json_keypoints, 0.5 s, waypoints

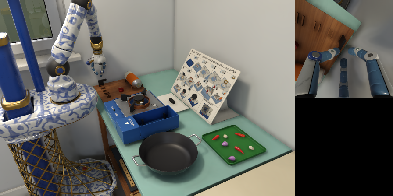R 313 293 107, -1 15 -99, -3 99 15, 23, tips 0 -20 147, 17 10 147, -17 10 146. Base. Camera 54 -1198 738, 32 81 -50, 92 -39 -5
{"arm": {"points": [314.0, 274.3, 225.3, 313.2, 271.3, 103.4, 311.9, 314.2, 110.1], "thumb": [0.0, -19.8, 146.5], "index": [16.9, 9.8, 146.7], "middle": [-17.3, 9.6, 146.2]}, "base": [0.0, 0.0, 0.000]}

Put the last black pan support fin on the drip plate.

{"arm": {"points": [312.1, 278.9, 182.3, 311.9, 279.0, 60.9, 310.8, 315.5, 66.5], "thumb": [0.0, -15.8, 146.5], "index": [12.9, 7.3, 146.7], "middle": [-14.3, 8.2, 146.2]}, "base": [0.1, 0.0, 0.000]}
